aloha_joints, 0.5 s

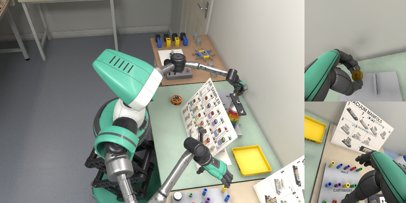R joints 87 60 -46 122 -110 101 -129, 475 -214 248, 0 0 -100, 100 0 0, 96, tips 15 -12 123, 21 106 124, 4 106 125, -13 107 122, -28 104 102. L joints 89 66 -79 79 53 -73 64, 607 500 74, 0 0 -100, -68 -73 0, 22, tips 15 -29 124, 24 -66 125, 6 -65 125, -9 -40 60, -21 -40 54. Torso joints 217. Base. Camera 336 -745 1188, -16 67 -72, 97 25 2
[1.557, 1.154, -1.376, 1.382, 0.925, -1.282, 1.120, 0.23, 0.015, -0.029, 0.124, 0.024, -0.066, 0.125, 0.006, -0.065, 0.125, -0.009, -0.040, 0.060, -0.021, -0.040, 0.054, 1.513, 1.045, -0.804, 2.126, -1.916, 1.758, -2.251, 1.00, 0.015, -0.012, 0.123, 0.021, 0.106, 0.124, 0.004, 0.106, 0.125, -0.013, 0.107, 0.122, -0.028, 0.104, 0.102, 0.217, 0.000, 0.000, 0.000]

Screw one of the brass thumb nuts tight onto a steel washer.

[1.718, 1.098, -1.269, 1.410, 0.925, -1.592, 1.097, 0.07, 0.017, -0.045, 0.119, 0.023, -0.057, 0.123, 0.006, -0.056, 0.122, -0.010, -0.041, 0.057, -0.021, -0.041, 0.051, 1.512, 1.046, -0.804, 2.127, -1.916, 1.757, -2.251, 1.00, 0.015, -0.012, 0.123, 0.021, 0.106, 0.124, 0.004, 0.106, 0.125, -0.013, 0.107, 0.122, -0.028, 0.104, 0.102, 0.217, 0.000, 0.000, 0.000]
